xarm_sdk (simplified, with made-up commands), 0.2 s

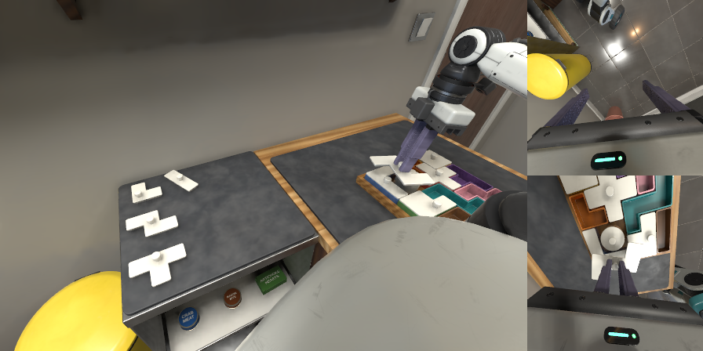R 192 -640 122, 9 9 -99, -71 70 0, 16. L 322 416 127, 0 0 -100, -68 73 0, 128. Base. Head -48 40. Camera 127 -63 479, 52 -57 -64, -74 -67 0
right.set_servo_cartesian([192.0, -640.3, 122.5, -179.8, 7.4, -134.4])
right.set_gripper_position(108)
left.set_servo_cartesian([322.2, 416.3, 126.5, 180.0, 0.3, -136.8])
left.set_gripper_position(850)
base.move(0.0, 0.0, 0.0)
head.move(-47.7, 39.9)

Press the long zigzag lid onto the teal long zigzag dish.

right.set_servo_cartesian([143.1, -662.1, 122.5, -179.9, 6.9, -126.4])
right.set_gripper_position(1)
left.set_servo_cartesian([322.1, 416.4, 126.5, 179.9, 0.3, -136.8])
head.move(-47.5, 39.9)
